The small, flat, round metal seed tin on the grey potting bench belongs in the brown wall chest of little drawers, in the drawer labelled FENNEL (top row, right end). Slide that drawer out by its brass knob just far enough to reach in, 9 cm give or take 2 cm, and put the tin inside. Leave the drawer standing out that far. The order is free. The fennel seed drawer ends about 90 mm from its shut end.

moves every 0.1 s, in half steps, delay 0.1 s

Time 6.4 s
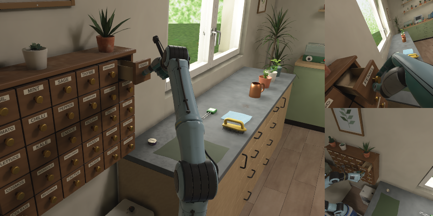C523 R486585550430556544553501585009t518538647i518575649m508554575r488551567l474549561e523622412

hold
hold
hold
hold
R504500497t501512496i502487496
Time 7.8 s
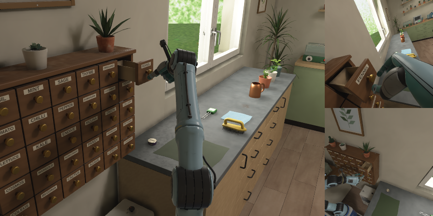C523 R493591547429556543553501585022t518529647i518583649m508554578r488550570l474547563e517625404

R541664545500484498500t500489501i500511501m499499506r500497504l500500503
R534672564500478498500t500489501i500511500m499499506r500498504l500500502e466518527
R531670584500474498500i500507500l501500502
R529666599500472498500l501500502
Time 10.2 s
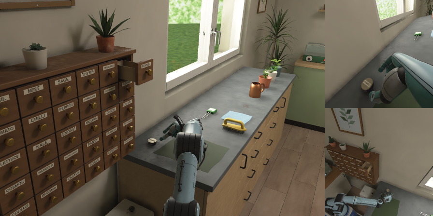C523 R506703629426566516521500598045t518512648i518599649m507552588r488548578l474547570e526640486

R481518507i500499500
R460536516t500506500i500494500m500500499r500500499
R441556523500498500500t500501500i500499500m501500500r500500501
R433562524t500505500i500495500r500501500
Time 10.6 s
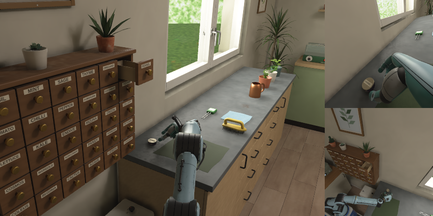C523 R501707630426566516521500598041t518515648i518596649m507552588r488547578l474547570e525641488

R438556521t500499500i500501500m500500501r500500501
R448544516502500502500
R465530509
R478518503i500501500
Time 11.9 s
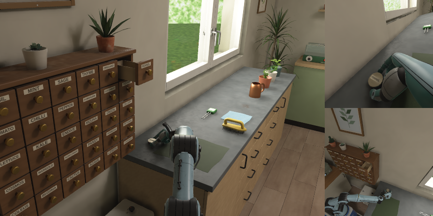C523 R491716633426565516521500598034t518520648i518592649m507552589r488547579l474547570e522645492

R500500498500500500500t500504500i500495500
Rt500504500i500495500
Rt500501500i500499500
Rt501506499i501493499m500500499r500500499
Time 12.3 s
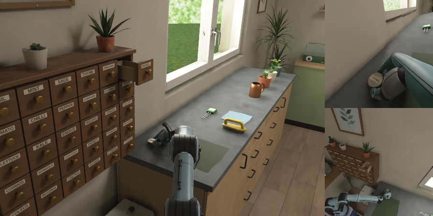C523 R491716633426565516521500598030t517522649i518588650m507552589r488547579l474547570e522645491

Rt501512498i501488498m500500496r500500496l501500497
Rt501515497i501485497
Ri501485497m500500496r500500496l501501497
R500498500m500500496r500500496l501501497
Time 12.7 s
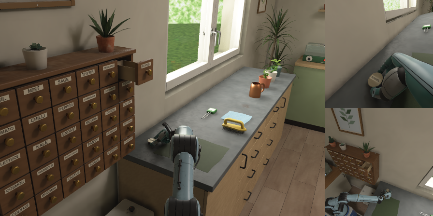C523 R491716633426565516521500598028t518524648i518587649m507552584r489547575l475547567e522645491

R504488499m500500496
R506472497m500500496r500500497l500500497
R509444495m500500496r500501497l500500497
R511412490
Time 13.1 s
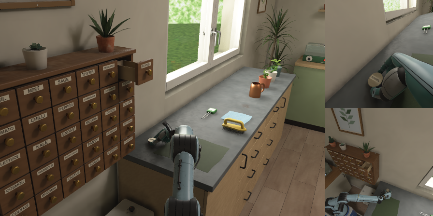C523 R491713633426565516521500598028t518524648i518587649m507552579r489548571l475548563e522644491

R514376484500502502500m500500497r499501497l500501498
R513346476501504506500
R512326470501504508500m500501498r499501498l500501499
R511314468503506508500
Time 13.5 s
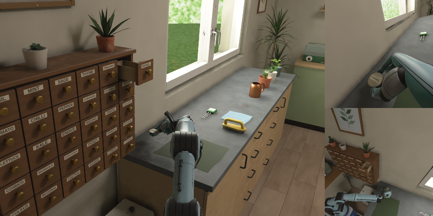C523 R493692630425563518523500597028t518524648i518587649m507552576r488549568l474549561e522636483

R509310466503506508500
R507308465503506508500m500501499r500502499l500501499
R505308463501506506500
R504308461501504506500
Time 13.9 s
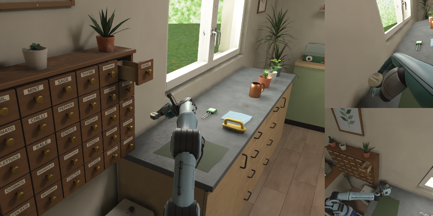C523 R494662625423560521526500596029t518524648i518587649m507554574r488550567l474550560e522629474

R504308459501504504500
R504308457502504502500
R501308455502506500500
R500310456504506499500
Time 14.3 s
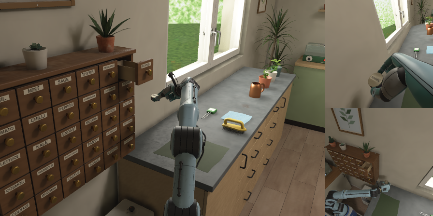C523 R495633619423559524529499596029t518524648i518587649m507554574r488551567l474550560e522624469

R499310452504506499500
R496310446506506499500
R495314438508508499500
R490316431510508497500
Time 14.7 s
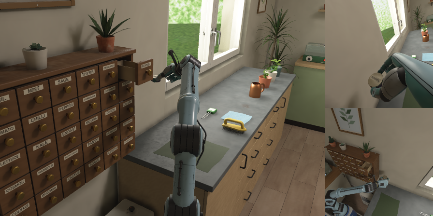C523 R495604611424559528532497595029t518524648i518587649m507554574r488551567l474550560e521621468

R486322419510508497500
R480328406511508494500
R473346389511506492500
R465362370512502488500
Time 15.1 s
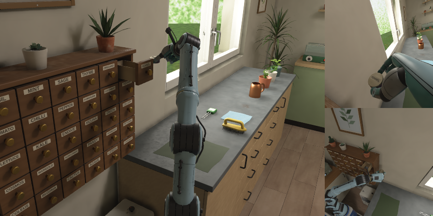C523 R492577598427559535536491593029t518524648i517587649m507554574r488551567l474550560e520619466

R450388354513492478500
R439412345513482466500
R428442353511472454500
R422466372511466448500
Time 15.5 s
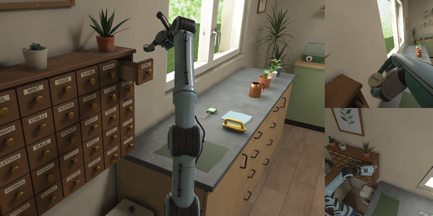C523 R484562575435567535528479594029t518524648i518587649m507554574r488551567l474550560e518617458

R423488404509466448500
R429502432507468452500
R441510458504474461500
R454514476504478471500
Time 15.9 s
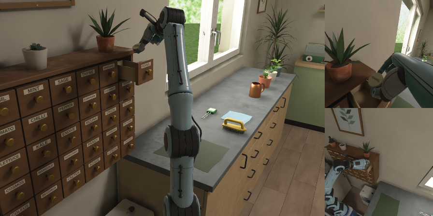C523 R473561562449581529506470595029t518524648i518587649m507554574r488551567l474550560e516617459

R468510489501486482500
R481506495501490490500
hold
hold
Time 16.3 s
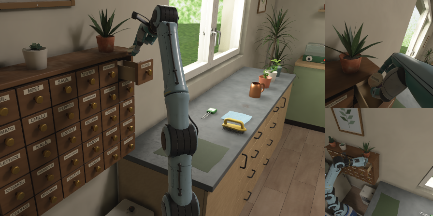C523 R470563560455585526497469595029t518524648i518587649m507554574r488551567l474550560e514617461

hold
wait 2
R496510503497500492500
R493524507494498487500
R489544510488496475500
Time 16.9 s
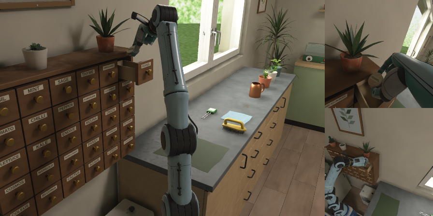C523 R469564560457587525496471595029t518524648i518587649m507554574r488551567l474550560e513618463

R488558512483492470500
R488564512479490469500
R489564510479486469500
R493558507480486473500
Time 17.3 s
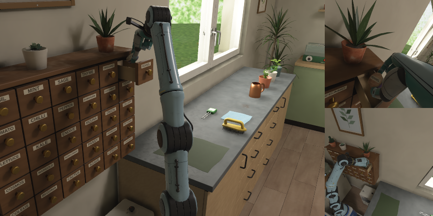C523 R468573562470594515488481597029t518524648i518587649m507554574r488551567l474550560e510619470

R494550503482486476500
R496544503485488482500
R496540503486488484500
R498534502488488488500
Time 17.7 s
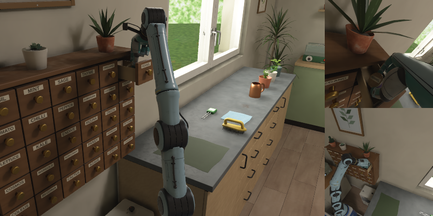C523 R468581562480598505479491597029t518524648i518587649m507554574r488551567l474550560e508621476

R498530502490490489500
R500520500493492493500
R500512500495496495500
hold
